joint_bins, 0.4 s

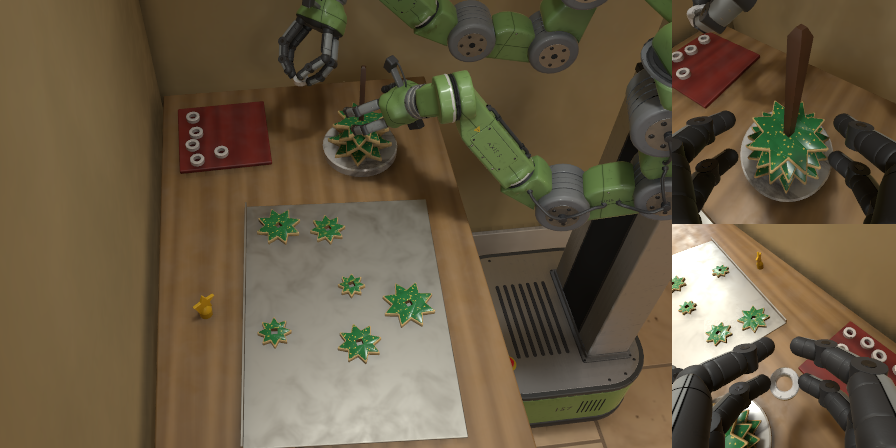R joints 7 9 76 48 84 -123 93, 642 -106 1070, 48 60 -65, 78 -62 0, 12, tips 18 -15 145, 18 13 144, -18 20 146, -18 -20 146. L joints -16 -17 70 86 70 -119 105, 506 -59 1009, 42 -65 -64, -84 -54 0, 81, tips 18 49 147, 18 -48 147, -18 -49 146, -18 49 147. Torso joints 607. Base. Camera 720 1025 2013, -8 -62 -78, -99 12 1

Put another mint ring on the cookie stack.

126 106 166 135 141 106 159 24 128 128 128 128 128 128 128 128 128 128 128 128 178 96 141 141 168 109 112 154 128 127 128 128 130 128 128 130 128 128 127 128 128 128 128 128
